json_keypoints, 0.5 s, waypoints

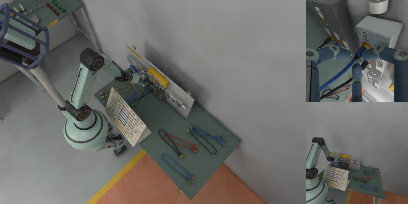R 527 -57 963, 68 -37 -64, 33 -62 71, 22, tips 0 -20 133, 16 9 132, -17 9 132. Base. Camera 21 -705 2278, 28 32 -90, 72 -70 -2
{"arm": {"points": [445.4, -13.4, 1039.6, 520.0, -44.2, 948.3, 534.1, -70.5, 978.5], "thumb": [0.0, -19.9, 132.6], "index": [16.2, 9.3, 132.3], "middle": [-16.7, 9.4, 132.1]}, "base": [0.0, 0.0, 0.000]}

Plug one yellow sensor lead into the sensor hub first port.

{"arm": {"points": [437.5, -6.8, 1050.6, 511.8, -37.2, 958.8, 526.3, -64.2, 989.8], "thumb": [0.0, -19.1, 132.6], "index": [17.3, 10.2, 133.0], "middle": [-17.7, 9.7, 132.1]}, "base": [0.2, 0.0, 0.000]}
